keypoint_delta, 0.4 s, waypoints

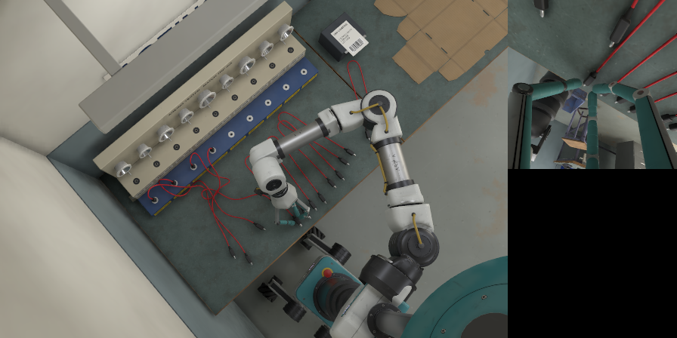R 142 1487 110, 36 87 -33, 69 0 73, 14, tips 0 -26 199, 6 3 199, -6 4 199. Base. Camera 1525, 0 98 18, 100 0 0

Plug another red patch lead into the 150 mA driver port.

R506508496507495494502495487t500501500i499501500m500500500 B500500500
